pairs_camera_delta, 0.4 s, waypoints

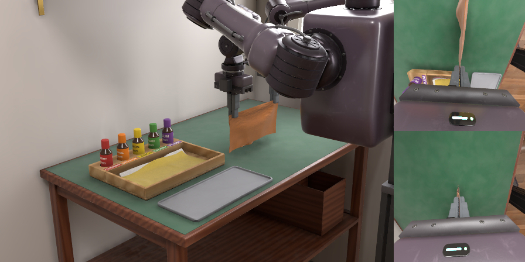R 253 -104 1697, 2 94 33, 72 21 -67, 2. L 109 -53 1561, 3 94 33, 71 21 -67, 2. Base. Camera 598, -3 -94 -33

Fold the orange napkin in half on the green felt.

R: position x=+0 y=+0 z=+0 rotation rx=+0.1 ry=+0.1 rz=-0.1 grip=-1 | L: position x=-1 y=+1 z=+0 rotation rx=-0.1 ry=+0.0 rz=+0.1 grip=-1 | base forward=+0 left=+0 turn_left=+0.0
